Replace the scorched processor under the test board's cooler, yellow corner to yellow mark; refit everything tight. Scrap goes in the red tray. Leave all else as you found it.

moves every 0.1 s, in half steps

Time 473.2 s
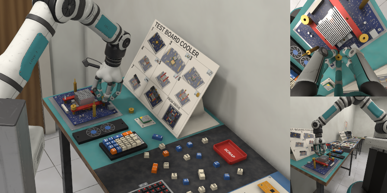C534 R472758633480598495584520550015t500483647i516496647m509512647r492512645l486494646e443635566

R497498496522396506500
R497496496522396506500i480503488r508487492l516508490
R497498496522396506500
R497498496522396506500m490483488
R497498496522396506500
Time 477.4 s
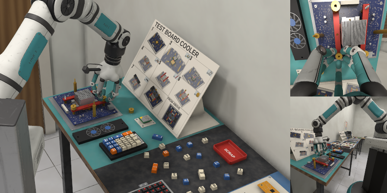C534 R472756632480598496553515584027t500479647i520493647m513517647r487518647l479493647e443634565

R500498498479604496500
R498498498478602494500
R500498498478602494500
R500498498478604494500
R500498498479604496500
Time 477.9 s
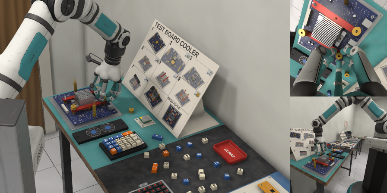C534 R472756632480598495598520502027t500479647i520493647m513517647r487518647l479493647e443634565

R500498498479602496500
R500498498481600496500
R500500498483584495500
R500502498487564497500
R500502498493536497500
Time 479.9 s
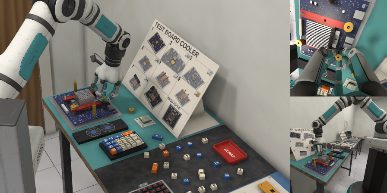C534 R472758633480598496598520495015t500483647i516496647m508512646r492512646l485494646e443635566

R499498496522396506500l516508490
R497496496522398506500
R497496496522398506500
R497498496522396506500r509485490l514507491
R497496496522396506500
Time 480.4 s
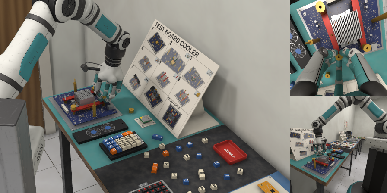C534 R472758633480598496559515580015t500484647i516495647m509512646r493512646l486495645e443635566

R497496496522396506500i479504487m490485489l513507492
R497498496522396506500
R497498496522396506500
R499498496522396506500
R499498496522396506500
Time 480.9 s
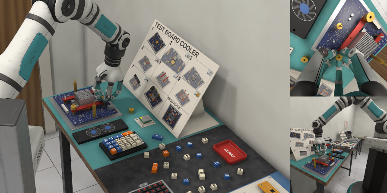C534 R472758633480598496468497595015t500485646i516496647m510513647r492513646l487496645e443635565

R499498496520398506500i478504486m489483488l512505493
R499498496520398506500
R497498496522396506500
R499498494522396506500t501512494m488482487r510483489l512503494
R499498496522396506500
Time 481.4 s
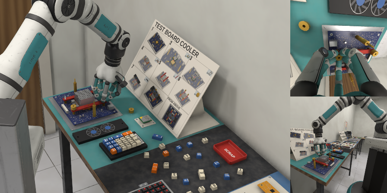C534 R472758633480598496405482527015t500485646i515496647m510512647r491513647l486496645e443634565

R497498496522396506500
R499500496520396506500i480504488m489484488r511483488l514504493
R499500496520400506500
R497500496517416505500
R497500496513438503500i481503489m492485490r511485489l515507491
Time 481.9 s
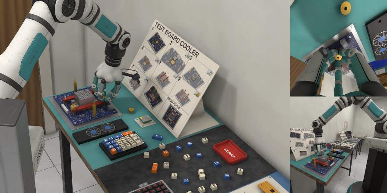C534 R472758633480598496420481443014t500483647i515496646m508512646r491512647l485494646e443635565

R497500496507464503500
hold
hold
hold
R497488496
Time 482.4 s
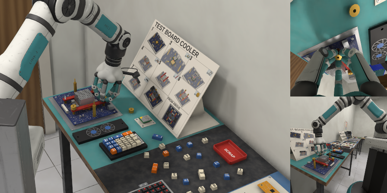C534 R472757633479598495426481435014t500483647i515495646m508511646r491512647l485494646e443635566

R497478496500502500500
R500466498500508498500
R502462500498516498500
R509470504493540495500
R516482507488566492500
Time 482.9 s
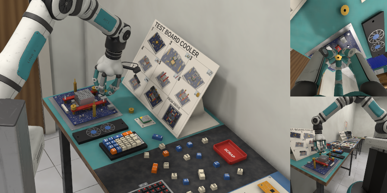C534 R473750633481598496414482453014t500483647i514495646m509511646r491512647l485494646e442631563

R520492508486584491500
R520498510485596489500t501514492i481503489m491487491
R522500510485600489500
R522502510487602488500
R522508510489602488500
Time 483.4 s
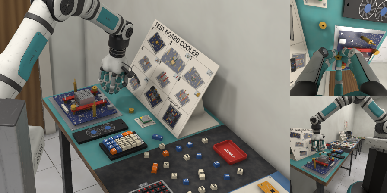C534 R480751636488599498409490540014t500483647i514495646m509511646r491512647l485494646e443633564

R520510510490602490500
R520512510492602489500
R522512510494602489500
R522516510496602491500
R522520510498604490500i481502489r510484488l516506490
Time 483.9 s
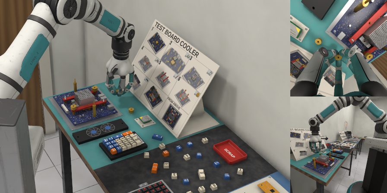C534 R486755639495600499478500598014t500483647i514495646m509511646r491512647l485494646e444636566

R520524508498598490500
R518528507498590492500
R513534505501568494500
R509538502502538498500
R502532500502516500500
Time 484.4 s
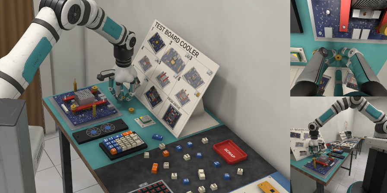C534 R490764641500600500537500593014t500483647i514495646m509511646r491512647l485494646e446642570

R500522498
R500510498t500515491r510484489
hold
hold
hold
Rt500508496i490501495m496493496r505491495l508503496
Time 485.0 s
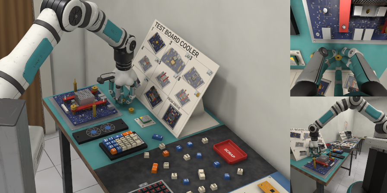C534 R490766641500600500538500592014t500484647i514495646m509511646r491512647l485494646e447644571

Rt500500501i499500500m500499500r500499500l501500500
Rt500499500i501500500m500501500r500501500l499500500
hold
Rt500500499i500500499m500501499r500501499l499500499
Rt500499499i500499499r499501499
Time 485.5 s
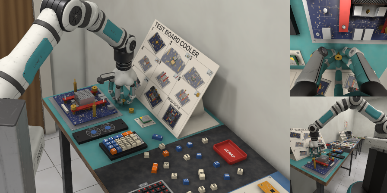C534 R490766641500600500538500592019t500481647i517495647m510513646r490514647l483494646e447644571

Rt500495499i504498499m503504499r497504499l495498499
R500494498t500491499i509497499m506508500r494507499l491497500
R500482498i509497500r495507500
R498468498500504500500t500496500i506498501l495499501
R488460502498524500500
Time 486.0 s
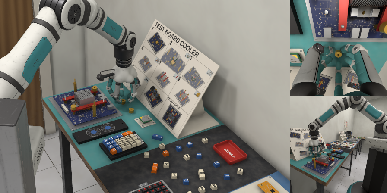C534 R490762641500600500541500591037t500473646i525491646m515521646r485521646l475491646e446642570

R478460504495550503500
R469464508493574504500
R464468512492590502500
R460474512490596500500
R459480510490598500500
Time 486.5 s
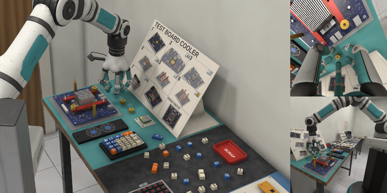C534 R481754644496600494592506539038t500473646i526491647m516521646r484522647l474491646e442639570

R459484510490600500500
R462484512487600499500
R460486512485600497500
R459490510485598497500
R459492510485598495500
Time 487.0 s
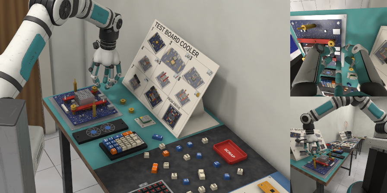C534 R470751648490599488587503450038t500473646i526491647m516521646r484522647l474491646e439641573

R459494510484600493500
R463502510484590493500
R471510508486574493500
R481520506491550496500
R490528500496524499500
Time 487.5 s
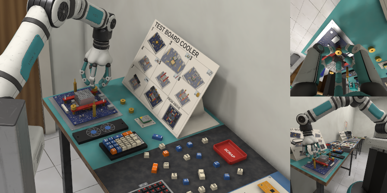C534 R462754650486598484538491408038t500473646i526491647m516521646r484522647l474491646e436644576

R497530496
R500522498
R502512500
R500504498
hold
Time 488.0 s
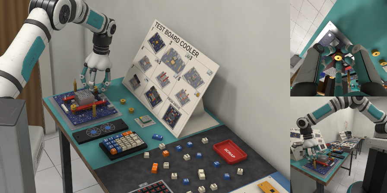C534 R462758650486598484537491408038t500473646i526491647m516521646r484522647l474491646e437647578

hold
Rm500501500
Rt500503500i496502500m498498500r502497500l503501500
Rt500504500i495502500m498497500r503496500l504502500
Rt500504500i495502500m498497500r503496500l505502500
Rt500504500i495502500m498497500r503496500l505502500
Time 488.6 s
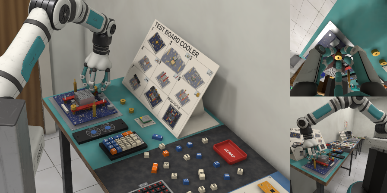C534 R462758650486598484538491408030t500477646i521493647m514519646r487518647l478493647e437647578

Rt500504500i495502500m498497500r503496500l505501500
R500498498500498500500t500504500i494502500m497497500r503496500l505502500
Rt500504501i494502500m497496501r503496500l505502500
Rt500504500i494502499m497496500r503495499l505502499
R500498498500498500500t500505500i499500499m497496500r503495500l501500500
